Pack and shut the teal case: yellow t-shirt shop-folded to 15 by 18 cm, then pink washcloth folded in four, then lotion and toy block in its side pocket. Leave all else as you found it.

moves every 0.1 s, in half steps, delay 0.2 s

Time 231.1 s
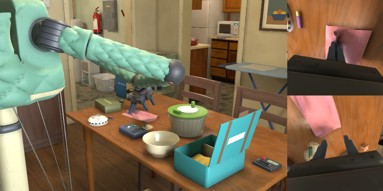C516 R510655709537588529569453555050e528567579 L475677740467591474571542557011e385565784

L484494490
L486498491
L491492492
L493488495
L496480498
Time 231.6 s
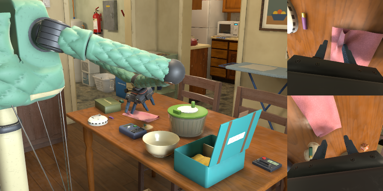C516 R510655709537588529569453555050e528567579 L472675738467591474571542557044e383564786

L496472498
L498462501508500491500
L503456503516500478500e488466516
L504458505520500474500e486458517
L504464505519500476500
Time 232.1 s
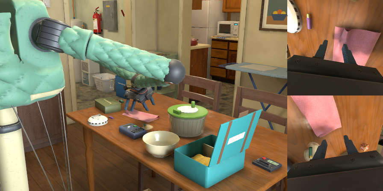C516 R510655709537588529569453555050e528567579 L472667738474594480574533559044e380558789

L503478503512500484500
hold
hold
L499496498
L498496501500500500497
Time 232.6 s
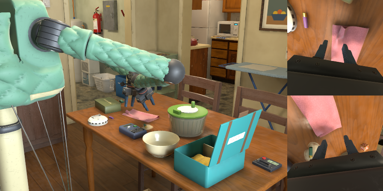C516 R510655709537588529569453555050e528567579 L473663739485598488577519561044e377553792

L498500510503496497500
L496506522506492492500
L494514532509486489497
L493518541512482487500
L493520538514482485497
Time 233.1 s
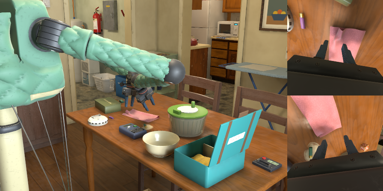C516 R510655709537588529569453555050e528567579 L473665743490599492574513566038e374553793

L495520528514484485500e493508501
L498522515508490491497
L498524510505496496500
L497524505502498499497
L497520503
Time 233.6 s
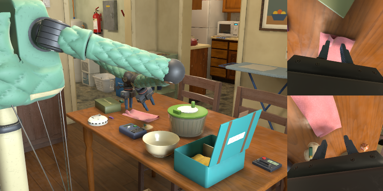C516 R510655709537588529569453555050e528567579 L472671750500600500566500575032e370555794

L496518501500500500497
L497516500
L497512497
L496510495
L496508495
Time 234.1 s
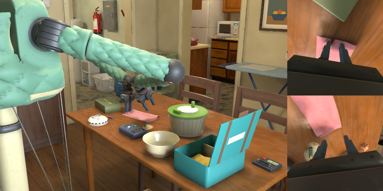C516 R510655709537588529569453555050e528567579 L472676750500600500566500575026e370558793

L496506495
hold
L497500497
hold
hold
hold
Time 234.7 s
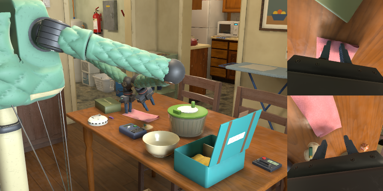C516 R510655709537588529569453555050e528567579 L471678750500600500566500575026e370559793

L495500497500500500504
L493500495500500500508
L493500492
L495500494500500500504
L493500495
L495500497500500500505
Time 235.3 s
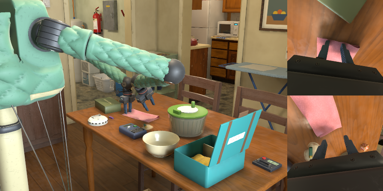C516 R510655709537588529569453555050e528567579 L470678749500600500566500575037e370559793

L495500497
hold
L496500498
L496498498
L496492498
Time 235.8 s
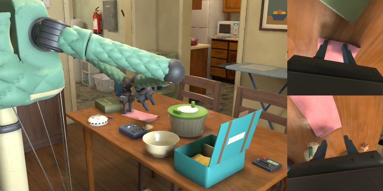C516 R510655709537588529569453555050e528567579 L470678748500600500566500575042e370559793

L499482498e511494498
L500464500e507484502
L500452500e505480503
L497450500
L497460500
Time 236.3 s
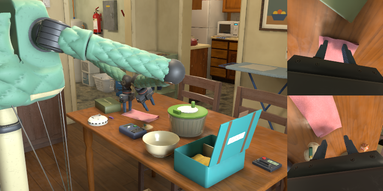C516 R510655709537588529569453555050e528567579 L470672748500600500566500575042e369555794

L497476500
L499490498
hold
hold
hold
R501498502498506501500 L497494497500494500500
